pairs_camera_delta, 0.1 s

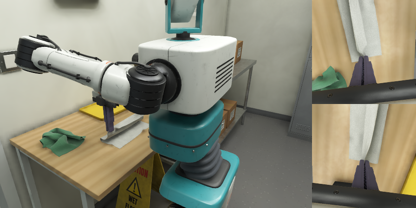R -73 35 1130, 0 92 38, -82 -22 53, 2. L -198 105 959, 0 92 38, 82 22 -53, 2. Base. Camera 536, -1 -92 -38

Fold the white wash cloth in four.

R: position x=+8 y=+22 z=+2 grip=-1 | L: position x=+9 y=+23 z=+2 rotation rx=+0.0 ry=-0.1 rz=-0.1 grip=-1 | base forward=+0 left=+0 turn_left=+0.0
